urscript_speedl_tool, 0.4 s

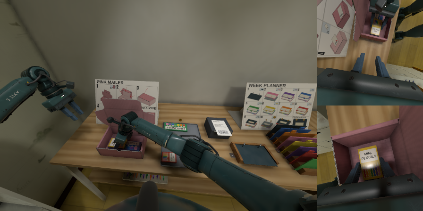R -223 538 361, -45 89 4, 9 0 100, 54. L -392 364 393, 35 94 -3, -9 0 -100, 32. Base. Head -4 38. Camera 571, 0 61 79, 100 0 0

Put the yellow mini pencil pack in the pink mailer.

speedl(in_tool([-0.003, -0.001, 0.009, -0.01, 0.00, -0.01]), a=5) # right
rq_move(101) # right
speedl(in_tool([0.000, 0.000, 0.000, 0.00, 0.00, 0.00]), a=5) # left
rq_move(181) # left
set_base([0.000, 0.000, 0.000])
set_head([0.00, 0.00])
